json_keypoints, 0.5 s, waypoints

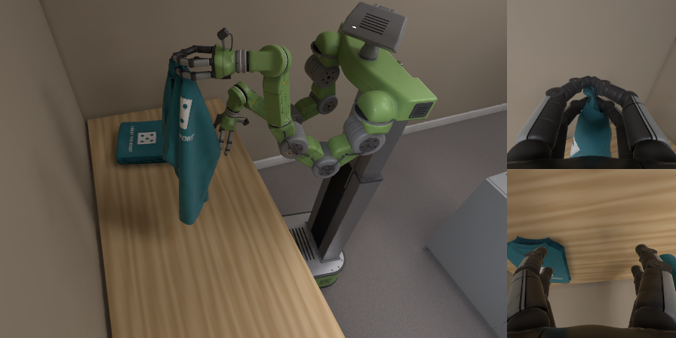R 519 -142 1071, 31 0 -95, 0 100 0, 126, tips 18 -74 147, 18 74 147, -18 74 147, -18 -74 147. L 675 111 1609, 97 -22 -10, -22 -97 0, 0, tips 18 3 146, 18 -6 148, -18 -7 147, -18 10 147. Base. Camera 710 935 2100, -22 -64 -74, -97 23 8
{"right": {"points": [482.3, -141.7, 1184.8, 519.3, -214.7, 1070.6, 519.6, -68.6, 1070.7], "thumb": [18.4, -73.9, 146.7], "index": [18.4, 73.7, 146.7], "middle": [-18.4, 73.7, 146.7], "ring": [-18.4, -73.7, 146.7]}, "left": {"points": [558.4, 137.6, 1620.4, 672.6, 101.1, 1608.8, 677.0, 120.6, 1608.7], "thumb": [18.4, 3.4, 146.4], "index": [18.4, -5.6, 148.3], "middle": [-18.4, -6.7, 146.9], "ring": [-18.4, 10.4, 147.4]}, "base": [0.0, 0.0, 0.000]}

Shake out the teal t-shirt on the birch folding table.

{"right": {"points": [481.7, -141.5, 1185.4, 519.0, -214.5, 1071.3, 518.1, -68.4, 1071.1], "ring": [-18.4, -73.6, 146.7]}, "left": {"points": [573.4, 73.4, 1620.5, 685.7, 31.2, 1609.6, 691.1, 50.5, 1609.7], "thumb": [18.4, -21.6, 130.4], "index": [18.4, 34.1, 119.6], "middle": [-18.4, 30.9, 121.2], "ring": [-18.4, -28.9, 121.7]}, "base": [-11.3, 33.9, 0.045]}
